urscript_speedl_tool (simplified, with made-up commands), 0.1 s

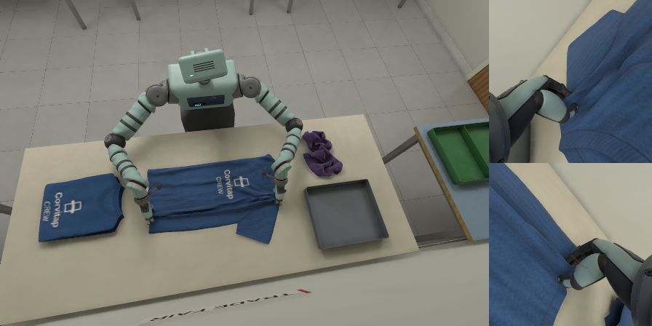R -363 1189 233, 0 100 0, 16 0 -99, 24, tips 13 22 104, 18 58 105, 3 59 105. L 235 1191 329, 0 100 0, -16 0 99, 1, tips 15 -38 99, 17 -52 103, 4 -53 102. Base. Camera 1202, 6 92 40, 100 -6 0

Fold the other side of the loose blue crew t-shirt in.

right: speedl(in_tool([-0.003, -0.009, 0.000, 0.00, 0.00, 0.00]), a=5)
right: rq_move(255)
right: set_thumb([0.009, 0.076, -0.046])
right: set_index([-0.004, -0.059, -0.022])
right: set_middle([0.000, -0.033, -0.011])
left: speedl(in_tool([0.004, 0.004, 0.000, 0.00, 0.00, 0.00]), a=5)
left: rq_move(255)
left: set_thumb([-0.002, -0.017, 0.005])
left: set_index([-0.002, 0.012, -0.002])
left: set_middle([0.000, 0.014, 0.005])
set_base([0.000, 0.000, 0.00])
